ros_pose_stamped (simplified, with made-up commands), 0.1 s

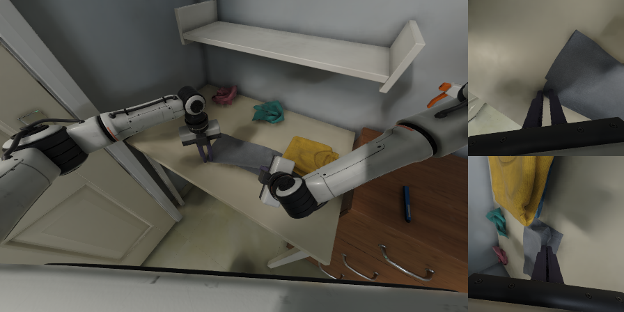R 461 -86 838, 71 9 -70, -69 27 -67, 2. L 523 129 813, 2 -4 -100, 33 -94 4, 14. Base. Head 3 52. Camera 145 4 1309, 62 3 -78, 5 -100 0
right_pose: {position: {x: 0.4614, y: -0.0861, z: 0.8379}, orientation: {x: -0.571, y: 0.724, z: -0.199, w: 0.333}}
right_gripper: {position: 0.0017}
left_pose: {position: {x: 0.5229, y: 0.1294, z: 0.8129}, orientation: {x: 0.986, y: 0.167, z: 0.005, w: 0.020}}
left_gripper: {position: 0.0143}
base: {forward: 0.0000, left: 0.0000, turn_left: 0.000}
head: {pan: 0.053, tilt: 0.899}

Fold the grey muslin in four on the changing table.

right_pose: {position: {x: 0.4616, y: -0.0861, z: 0.8379}, orientation: {x: -0.571, y: 0.723, z: -0.199, w: 0.333}}
right_gripper: {position: 0.0023}
left_pose: {position: {x: 0.5220, y: 0.1302, z: 0.8089}, orientation: {x: 0.986, y: 0.167, z: 0.001, w: 0.015}}
left_gripper: {position: 0.0113}
base: {forward: -0.0002, left: 0.0000, turn_left: 0.000}
head: {pan: 0.054, tilt: 0.898}
